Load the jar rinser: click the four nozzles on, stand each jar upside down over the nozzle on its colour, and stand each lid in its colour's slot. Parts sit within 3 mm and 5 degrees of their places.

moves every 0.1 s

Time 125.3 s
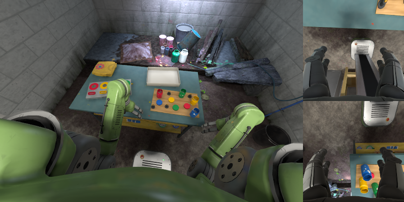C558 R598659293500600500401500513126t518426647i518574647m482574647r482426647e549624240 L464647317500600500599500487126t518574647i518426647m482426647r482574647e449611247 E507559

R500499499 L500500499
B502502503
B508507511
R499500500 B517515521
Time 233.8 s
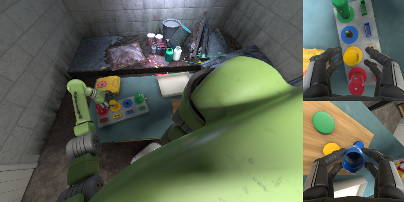C560 R576676338458587475425451455036t519474646i518526646m482526646r482474646e551611297 L424664342539590518512514402057t519537647i518464647m482464647r482537647e431612260 E463560

R444504514499497515500 L503500493506500487500
R443504512499497515500 L503499493506500487500
R443503510500497514500 L504498493506500487500
R442501507500497514500 L504497493506500487500
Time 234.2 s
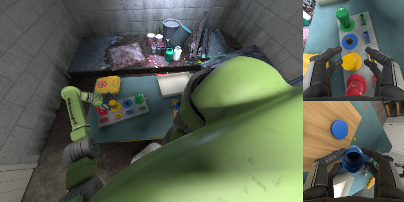C560 R553677343444577471438437452036t519474646i518526646m482526646r482474646e547609299 L426663340555580525515520403057t519537647i518464647m482464647r482537647e428614256 E463560

R442498505500497514500 L503497492506500487500
R441496503499497514500e487504500 L503497492506500487500
R441494501499497514500e487507499 L504496493506501487500
R442492499499496515500e487507499 L504495493506500487500
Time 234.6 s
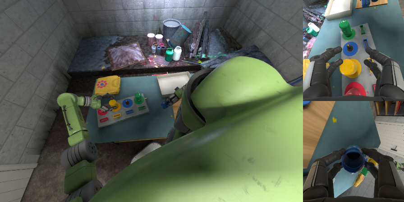C560 R529675345432566467453427450036t519474646i518526646m482526646r482474646e542609299 L428661338568566531519525405057t519537647i518464647m482464647r482537647e427616253 E463560

R443489499498496515500e488504501 L504495493506500487500
R443487497498496515500e488505501 L504496492506500487500
R443485496498496515500e488505501 L504495493507500487500
R444485495498496515500e488504502 L504495492507500487500
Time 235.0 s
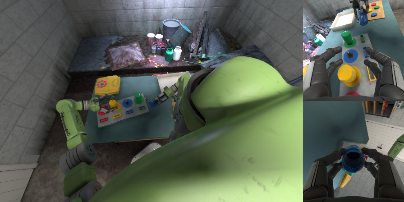C560 R506670344423550461472418450036t519474646i518526646m482526646r482474646e537611299 L430659336579549536524529408057t519537647i518464647m482464647r482537647e425618250 E463560

R444484495497495515500e488503505 L504495492506500487500
R444482495497495515500e487508505 L505495493506500487500e498501499
R445481495497495515500e492506502 L505495493506500487500e497503498
R445481494497495516500 L505494493506500487500
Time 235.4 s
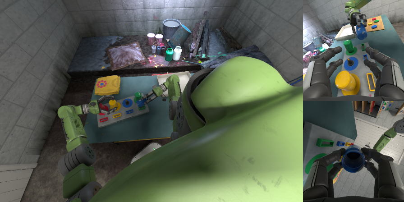C560 R483662343418533453493413452036t519474646i518526646m482526646r482474646e532613300 L432656333586531540530532410057t519537647i518464647m482464647r482537647e424619249 E463560

R446481494497495516500 L505495492506500487500
R447480494497495515500 L505495493507500487500
R454482493497496512500e485509506 L506495493507500487500e498501501
R463486493498497510500 L506495493506500487500
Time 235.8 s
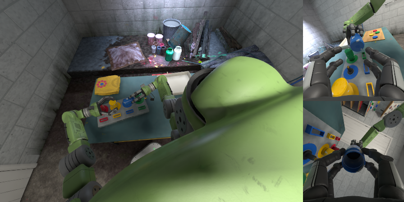C560 R462654340417514445514411456036t519474646i518526646m482526646r482474646e525614304 L435653331590511542536534413057t519537647i518464647m482464647r482537647e424620248 E463560

R476491495498499506500 L511495496505500489500
R488495497499500503500 L519497503503500494500
Ri501474491m501474491r501526491 L524499508
Ri501474491m501474491r501526491 L522499508
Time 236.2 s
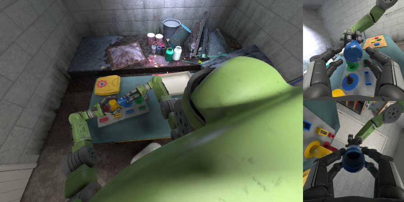C560 R455651339417509444520412457036t519474646i518526646m482526646r482474646e524616305 L441652332591500542540534415057t519537647i518464647m482464647r482537647e427622248 E463560

Ri501474491m501474491r501526491 L515499506
Ri501474491m501474491r501526491 L507499502
Ri501474491m501474491r501526491
Ri501474491m501475491r501526491
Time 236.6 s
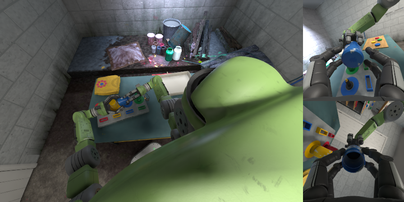C560 R455651339417508444520412457036t519474646i518526646m482526646r482474646e523616305 L445651334591500542540534415057t519537647i518464647m482464647r482537647e428622248 E463560

Ri501474491m501475491r501526491
Ri501474491m501475491r501526491
Ri501474491m501475491r501526491
R502499499i501474491m501475491r501526491
Ri501474491m501475491r501526491
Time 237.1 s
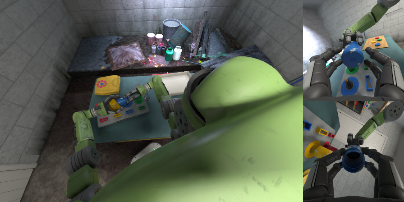C560 R455651339417508444520412457036t519474646i518526646m482526646r482474646e523616305 L445651334591500542540534415057t519537647i518464647m482464647r482537647e428622248 E463560

Ri501474491m501475491r501526491
Ri501474491m501474491r501526491
Ri501474491m501474491r501526491
Ri501474491m501475491r501526491 Lt499497500i500503500m500503500r500497500
Ri501474491m501475491r501526491 L502499501t499492500i500509500m500509500r500491500
Ri502474491m502475491r502526491 L503499502500501500500t500488500i500512500m500512500r500488500
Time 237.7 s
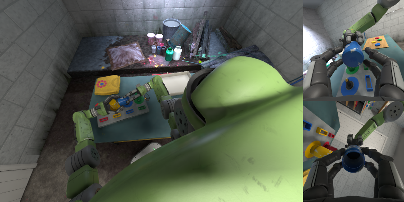C560 R456651339417508444520412457036t519474646i518526646m482526646r482474646e523616305 L445651334591500542540534415050t518533647i518467647m482467647r482534647e429622248 E463560

Ri502474491m502474491r502526491 Lt500493499i500510498m500510498r500490498
Ri502474491m502474491r502526491 Lt500499500i500502500m500502500r500498500
Ri502474491m502475491r502526491 Lt500494499i500508498m500508498r500492498
Ri502474491m502475491r502526491 Lt500485496i500520494m500520494r500480494
Rt499513496i501480494m501480494r501520494 Lt500477492i500531488m500531488r500469488
R501500499t500504499i500493499m500493499r500507499
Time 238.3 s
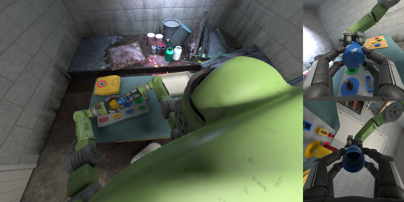C560 R456651339417508444520412457036t519474646i518526646m482526646r482474646e523616305 L446651334591500542539534415035t519526646i518474646m482475646r482525646e428622249 E463560

R502500499t500499500i500501500m500501500r500499500 Lt500481494i500527490m500527490r500474490
Rt500499500i500501500m500501500 Lt499484494i500524491m500524491r500477491
R501499499t500499500i500501500m500501500r500499500 Lt499485495i500523492m500522492r500479492
Rt500498500i500501500m500502500r500498500 Lt499486495i500521493m500521493r500480493
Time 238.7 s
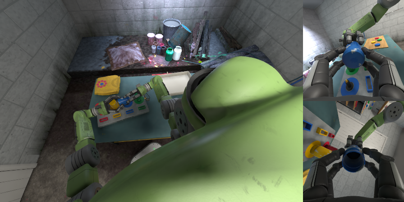C560 R456651339417508444520412457041t519472646i518529646m482528646r482471647e523616305 L446651334591500542539534415035t519526646i518474646m482475646r482525646e428622249 E463560

Rt500494500i500505500m500506500r500494500 Lm500520493
Rt500491500i500509500m500509500r500491500 Lt500487496i500520494r500481494
Rt500493500 Lt500486496
Rt500497500i500504500m500504500r500496500
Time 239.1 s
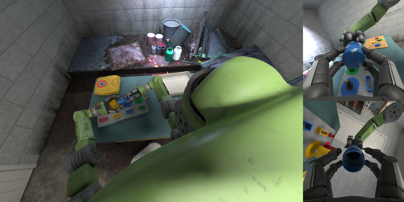C560 R456651339417508444520412457057t519463646i518537646m482536646r482463647e524616305 L446651334591500542539534415035t519526646i518474646m482475646r482525646e428622249 E463560

R504499500t500498500i500503500m500503500r500497500 L499499498
R519499507t500493500i500507500m500507500r500493500 L492499495
R534500513501500499500t500487500i500513500m500513500r500488500 L486500494499500502500
R539503510503500492500e512496503 L490501498497500506500
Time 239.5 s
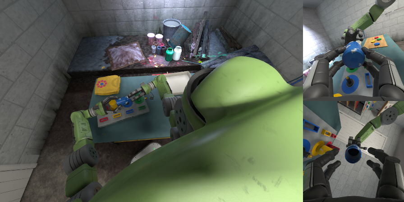C560 R463651342417509445519412457071t519456646i518543647m482543647r482457647e526614307 L443651333591501542539534414035t519526646i518474646m482475646r482525646e427621249 E463560

R538506503505500485500e511496493 L497501503495500510500
R537509499506500481500i500502500r500497500e509491490 L501501506494501513500e503497501
R536513498506500480500 L501500506494501513500
R536518498506499480500 L501502506494500513500
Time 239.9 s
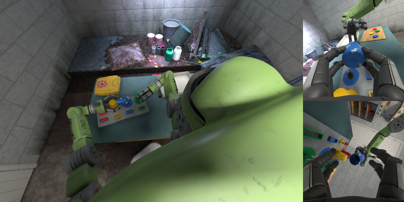C560 R480658344423535447495414449083t519450646i518550647m482550646r482450647e529612303 L442654336589521540532533411035t519526646i518474646m482475646r482525646e427621249 E463560

R536521500505499480500 L501501507495500513500
R538524501505498480500 L501502507494500513500
R540525501504498480500e504495501 L501502507494500512500t499487496m501519494r501481494e502497504
R543524500503497479500e504495502 L502502506494500512500m501519494r501481494e504495505
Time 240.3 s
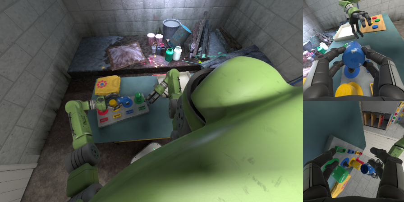C560 R496668344437558449473421444083t519450646i518550647m482550646r482450647e532611302 L442656339584540537526530408035t519526646i518474646m482475646r482525646e429620250 E463560

R544522499503496479500e504497502 L503501506495500513500m501519494r501481494
R546521498503496479500e503499502 L502501506494500513500m501520494r501481494
R548518497502496479500e504497502 L502501506494500513500e502496505
R550514496501495479500 L501501507494500513500e504495509
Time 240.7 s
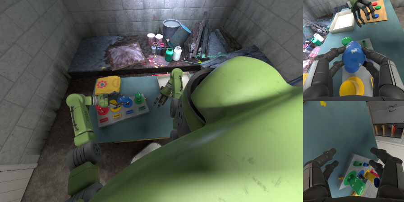C560 R516678344459574448455433440083t519450646i518550647m482550646r482450647e534611302 L443658342575557533521527406035t519526646i518474646m482475646r482525646e431618252 E463560

R551511496500494479500 L502502506494500513500e505494509
R551508496500494479500 L502501506495500512500e505491509
R552506495499494479500e503498503 L503502506495500512500e505493510
R553503493498494480500e504496504 L502501506494500513500
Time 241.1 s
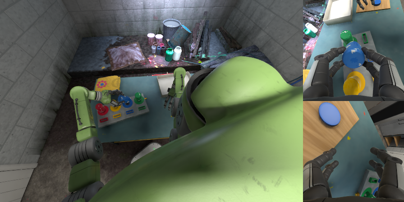C560 R538681342485582444443447437083t519450646i518550647m482550646r482450647e535611303 L443659345564572528516522404035t519526646i518474646m482475646r482525646e433615256 E463560

R553501494498494480500e504499504 L502501505494500513500
R553501494497494480500e504503503 L502501505495500513500
R554500494497494479500e504504504 L503501506495500513500
R554499494496494479500 L503501506494500513500
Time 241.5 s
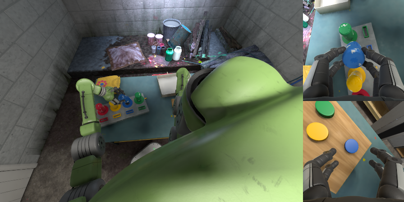C560 R561681340512580441435461435083t519450646i518550647m482550646r482450647e537610304 L444659348549585521513517402035t519526646i518474646m482475646r482525646e436612260 E463560

R554499494496494480500e505509503 L503501505494500512500
R554499494496494480500 L503501505495500513500
R554501493496494480500 L503500506495500513500
R554501493496494479500 L503501505494500513500
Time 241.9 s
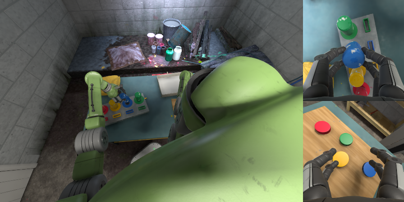C560 R581680338534571438431473432083t519450646i518550647m482550646r482450647e540615305 L444660350535593515510512401035t519526646i518474646m482475646r482525646e439608265 E463560

R554502492496494480500 L503500505494499513500
R553503493496493480500 L503500505495499513500
R553504492495493480500 L503499505495500512500
R553504492495493480500 L503499505495500513500
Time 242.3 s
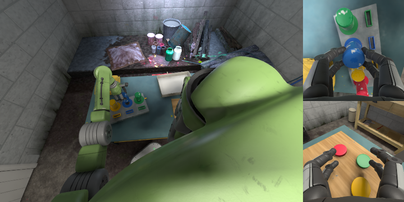C560 R604681335555554437431487429083t519450646i518550647m482550646r482450647e543623306 L445661352518598507509505401035t519526646i518474646m482475646r482525646e444604271 E463560

R552504492496493480500 L503498505495500513500
R544506493497494483500 L503500504496500511500
R533506494498495487500 L502501502497500509500
R518504496499496493500 L501502500498500505500
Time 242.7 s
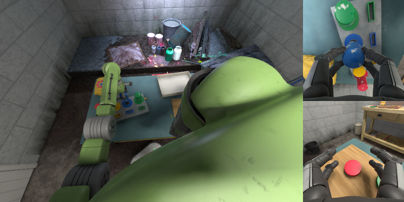C560 R624683332571535439435499424083t519450646i518550647m482550646r482450647e548626309 L445661354501600500509500400035t519526646i518474646m482475646r482525646e448601276 E463560

R506501498 Li501520493m501520493r501482494
hold
Li501520493m501520493r501481494
hold
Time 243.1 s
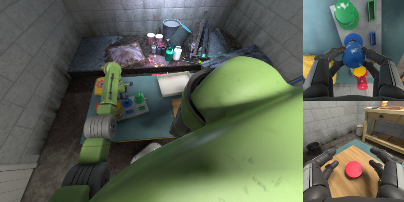C560 R624683333572534440436500423083t519450646i518550647m482550646r482450647e548626309 L446661355500600500509500400035t519526646i518474646m482475646r482525646e449600277 E463560

Rt500502500m500499500 Lt499486496i501521493m501520493r501481494
R500505499t500508500i500494500m500494500r500506500 L500506499
R498514499t500513500i500488500m500488500r500511500 L500519498502500499500i501521493m501520493r501481494
R497518499i500488500m500488500r500512500 L500527498i501520493m501520493r501481494
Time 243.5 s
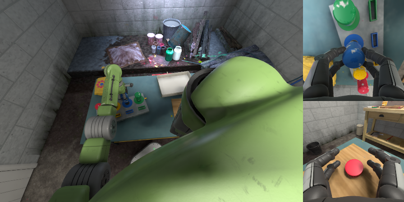C560 R624687333572534440436500423065t519460646i518542647m482542646r482458647e548627310 L446666354501600501509501400035t518526646i518474646m482475646r482525646e448602277 E463560

R498517499t500507500i500488500m500488500r500512500 L499529498i501520493m501520493r501481494
R499511499t500504500i500494500m500494500r500510500 L500522499i501520493m501520493r501481494
R500505499t500504500i500495500m500495500r500505500 L500517498i501520493m501520493r501481494
R500501498t500504500i500496500m500495500r500504500 L500509498i501520493m501520493r501481494
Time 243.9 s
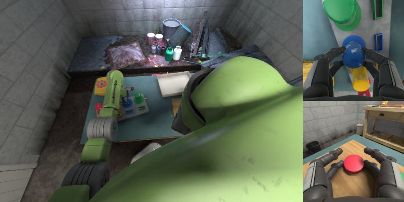C560 R624691333572534440436500423051t519466646i518533647m482534647r482467647e550627313 L446675354501600501509501400035t518526646i518474646m482475646r482525646e448606276 E463560

Rt499500500i500498500m500498500r500502499 Li501520493m501520493r501481494
Rt500505499i500491498m500490498r500511498 L500500498i501520493m501520493r501481494
Rt500512497i500482495m500481495r500521494 Li501520493m501520493r501481494
Rt500516496i500478493m500475493r500526492 Lt500487496i501519494m501519494r501482495
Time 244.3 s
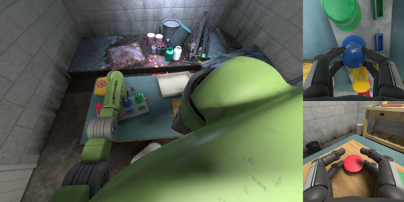C560 R624691333572534440436500423035t519473645i518524645m482533646r482468646e550627313 L446676355501600502509502400035t518526646i518474646m482475646r482525646e448606277 E463560

Rt500509498i500487496m500478494r500523494 Lt500494499i501509498m501509498r501491498
Rt500491503i500514504m500497501r500502501 Lt499500500i500500501m500500501r500500501
Rm500496501 L500499498t500501500i500499500m500499500r500501500
Lt500502500i500499500m500499500r500501500
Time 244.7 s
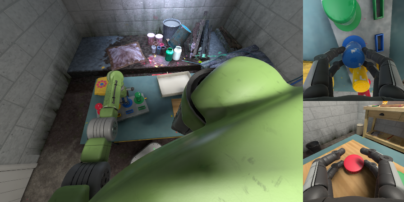C560 R624691333572534440436500423039t519471646i518527646m482534647r482467647e550627313 L446675355501600502509501400039t519528647i518472647m482473647r482527647e448606277 E463560

Rm500494500 Li500499499m500499499r500502499
Rm500494499r500504499 Lt500503500i500497500m500497500r500503500
Rm500493499r500505499 Lt500509500i500491500m500490500r500510500
Rr500506499 Li500490500m500489500
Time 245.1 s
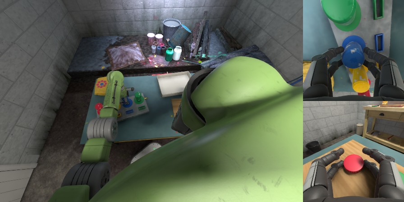C560 R624691333572534440436500423044t519470647i518530646m482533647r482467647e550627313 L446676355501600501509501400051t519534647i518467647m482467647r482533647e448606276 E463560

Rm500492498 Lt500505500r500506500
Rr500507499 Lt500501500i500498500m500498500r500502500
R496496499501501500500m500491498 L500495499i500501500m500501500
R487488501502501501500r500508499 L500487499m500502500
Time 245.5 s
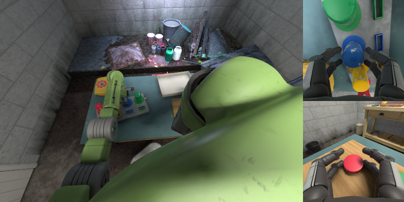C560 R623691333572535440435500424044t519470647i518530646m482532647r482467647e550627312 L446675355501600501509501400058t519536647i518463647m482463647r482536647e448606276 E463560

R474479503503502502500m500491498 L499477498
R460476503504503503500m500490498r500509498 L497470496
R450477504505504504500r500510498 L492470492500499499500
R445482504506504505500 L483477485500498499500
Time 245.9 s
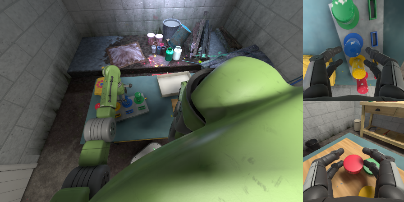C560 R606682335568542440433502426044t519470647i518530646m482532647r482467647e542627305 L443663353502600502510502400057t519536647i518463647m482463647r482536647e447603275 E463560

R444486504506505505500m500489498r500511498 L475487479500498500500
R444491502506505505500 L471493476500498500500
R443495502506504505500r500512498 L471495476500497500500
R443498501507504505500m500488498 L471497475499497500500
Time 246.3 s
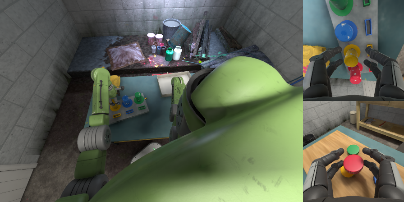C560 R582679337562553442430504429044t519470647i518530646m482532647r482467647e535623301 L432660344502600503513502401057t519536647i518463647m482463647r482536647e443605267 E463560

R443500500507505505500r500513498 L471497475499497500500
R443501500507505505500 L470498475
R442502499507504505500m500487498r500514497 L471498476500498500500
R442502499507504505500 L471499475500497501500
